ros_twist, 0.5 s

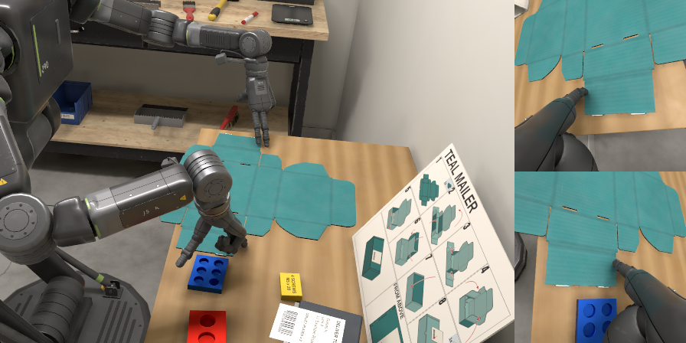R 455 -295 880, -23 -30 -93, 55 75 -38, 96, tips 17 -31 114, 27 144 96, 4 154 102, -10 38 59, -21 38 54. L 502 286 881, -17 34 -93, -42 82 38, 96, tips 17 31 114, 27 -143 97, 4 -154 102, -10 -38 59, -21 -37 54. Base. Camera 536 -1087 1637, 0 83 -56, 100 5 8

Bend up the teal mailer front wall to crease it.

right_twist: {linear: {x: -0.026, y: 0.004, z: -0.003}, angular: {x: -0.01, y: -0.01, z: 0.04}}
right_gripper: {position: 0.096}
right_thumb: {thumb_x: 0.000, thumb_y: 0.000, thumb_z: 0.000}
right_index: {index_x: 0.000, index_y: 0.000, index_z: 0.000}
right_middle: {middle_x: 0.000, middle_y: -0.003, middle_z: 0.000}
right_ring: {ring_x: 0.000, ring_y: 0.000, ring_z: 0.000}
right_little: {little_x: 0.000, little_y: 0.000, little_z: 0.000}
left_twist: {linear: {x: -0.053, y: 0.007, z: -0.005}, angular: {x: 0.00, y: 0.00, z: 0.05}}
left_gripper: {position: 0.096}
left_thumb: {thumb_x: 0.000, thumb_y: 0.000, thumb_z: 0.000}
left_index: {index_x: 0.000, index_y: 0.000, index_z: 0.000}
left_middle: {middle_x: 0.000, middle_y: 0.003, middle_z: 0.003}
left_ring: {ring_x: 0.000, ring_y: 0.000, ring_z: 0.000}
left_little: {little_x: 0.000, little_y: 0.000, little_z: 0.000}
cmd_vel: {linear: {x: 0.000, y: 0.000}, angular: {z: 0.000}}
